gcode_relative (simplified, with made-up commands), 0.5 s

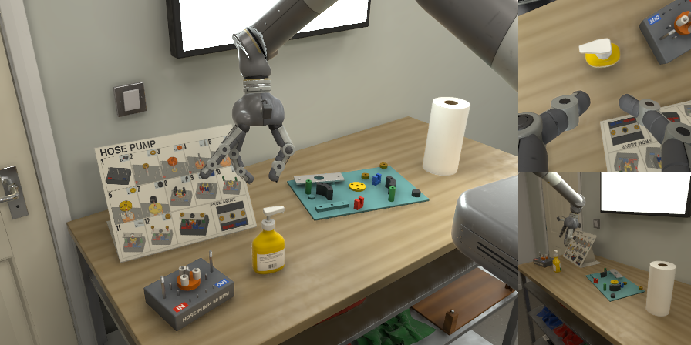R 564 296 1033, -31 11 -94, 29 96 2, 33, tips 0 -29 176, 30 124 157, 0 27 178, -30 121 160. Base. Camera -307 716 1535, 80 -38 -46, -44 -90 -1

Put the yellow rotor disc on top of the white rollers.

G91 G1 X41.3 Y-115.1 Z0.0 A0.2 B1.2 C-17.5 S32.8
M100 (ring) 0.0 -1.0 1.0
